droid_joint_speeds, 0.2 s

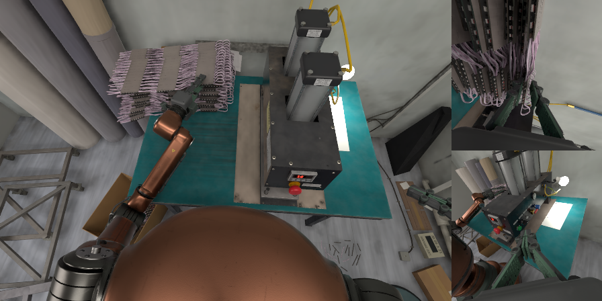R joints -26 45 66 116 -65 90 -47, 306 -477 1082, 66 56 -50, 64 -77 0, 0. L joints 24 20 -20 104 2 -32 -66, 768 150 962, 93 -34 -11, 10 -3 99, 19. Torso joints 357. Camera 110 4 1637, 46 3 -89, 7 -100 0

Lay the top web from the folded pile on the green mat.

[0.00, 0.00, 0.00, 0.00, 0.00, 0.00, 0.00, 1.00, 0.00, -0.02, 0.01, -0.02, -0.03, 0.02, -0.01, 0.99, 0.000]
